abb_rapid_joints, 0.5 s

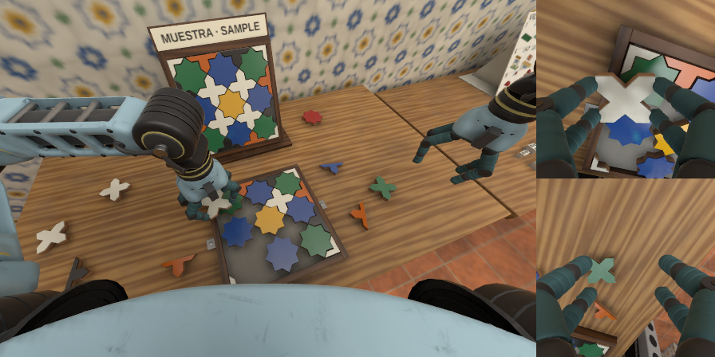R joints 112 89 -92 119 -80 107 -15, 364 -384 122, 0 0 -100, -70 -72 0, 62, tips 19 -39 131, 19 39 131, -19 39 131, -19 -39 131. L joints 98 48 -87 139 -80 93 38, 297 120 67, 1 1 -100, 60 -80 -1, 50, tips 19 33 131, 19 -34 131, -19 -33 131, -19 33 131. Torso joints 572. Base. Head 0 57. Camera 122 -1 439, 54 0 -84, 0 -100 0
T_ROB_R: MoveAbsJ [111.8,89.4,-92.5,119.0,-80.1,106.6,-14.8], vmax, fine, tool0;
T_ROB_R: g_MoveTo 62.3;
T_ROB_R: Set_thumb [18.6,-39.3,131.2];
T_ROB_R: Set_index [18.6,39.3,131.3];
T_ROB_R: Set_middle [-18.6,39.3,131.4];
T_ROB_R: Set_ring [-18.6,-38.9,131.2];
T_ROB_L: MoveAbsJ [98.3,48.3,-86.7,138.9,-79.6,92.8,38.0], vmax, fine, tool0;
T_ROB_L: g_MoveTo 49.9;
T_ROB_L: Set_thumb [18.6,32.5,130.7];
T_ROB_L: Set_index [18.6,-33.6,130.9];
T_ROB_L: Set_middle [-18.6,-33.5,131.1];
T_ROB_L: Set_ring [-18.6,32.6,130.9];
Set_torso [572.5];
Set_base [0.0,0.0,0.0];
Set_head [-0.1,57.3];

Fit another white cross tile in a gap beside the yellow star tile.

T_ROB_R: MoveAbsJ [111.8,89.5,-92.5,119.1,-80.1,106.5,-14.9], vmax, fine, tool0;
T_ROB_R: g_MoveTo 62.7;
T_ROB_R: Set_thumb [18.6,-38.6,131.2];
T_ROB_R: Set_index [18.6,38.9,131.3];
T_ROB_R: Set_middle [-18.6,38.8,131.4];
T_ROB_R: Set_ring [-18.6,-39.3,131.2];
T_ROB_L: MoveAbsJ [101.2,15.2,-88.3,126.5,-78.8,87.6,78.9], vmax, fine, tool0;
T_ROB_L: g_MoveTo 35.3;
T_ROB_L: Set_thumb [18.6,25.0,129.4];
T_ROB_L: Set_index [18.6,-19.6,128.5];
T_ROB_L: Set_middle [-18.6,-19.5,128.3];
T_ROB_L: Set_ring [-18.6,19.7,128.4];
Set_base [0.0,-0.1,0.0];
Set_head [-0.2,57.3];
